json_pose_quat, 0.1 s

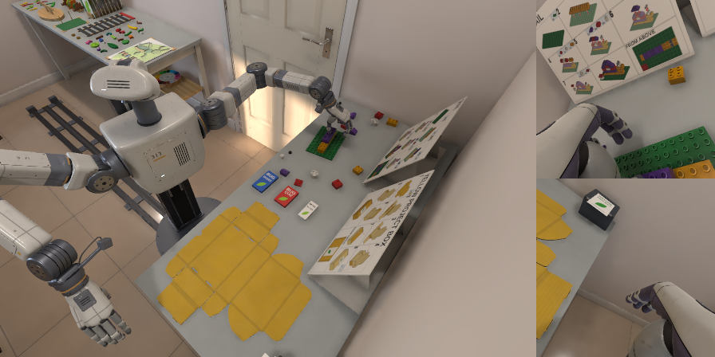R 462 -377 131, 0 0 -100, 100 0 0, 96, tips 15 -12 123, 21 106 124, 4 106 125, -13 107 122, -28 104 102. L 360 656 75, 0 0 -100, -85 -52 0, 48, tips 15 -15 124, 23 -78 126, 6 -78 125, -10 -41 61, -21 -39 56. Base. Camera 882 -186 930, -48 40 -78, 66 75 -2
{"right": {"position": [0.462, -0.377, 0.131], "rotation": [0.001, -0.707, -0.707, -0.001], "gripper": 0.096, "thumb": [0.015, -0.012, 0.123], "index": [0.021, 0.106, 0.124], "middle": [0.004, 0.106, 0.125], "ring": [-0.013, 0.107, 0.122], "little": [-0.028, 0.104, 0.102]}, "left": {"position": [0.360, 0.656, 0.075], "rotation": [0.001, 0.872, -0.489, 0.000], "gripper": 0.048, "thumb": [0.015, -0.015, 0.124], "index": [0.023, -0.078, 0.126], "middle": [0.006, -0.078, 0.125], "ring": [-0.010, -0.041, 0.061], "little": [-0.021, -0.039, 0.056]}, "base": [0.000, 0.000, 0.000]}

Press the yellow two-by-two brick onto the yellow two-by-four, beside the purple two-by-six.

{"right": {"position": [0.463, -0.377, 0.130]}, "left": {"position": [0.407, 0.642, 0.077], "rotation": [0.001, 0.930, -0.368, 0.000], "middle": [0.006, -0.079, 0.125], "ring": [-0.010, -0.041, 0.064], "little": [-0.021, -0.039, 0.058]}}
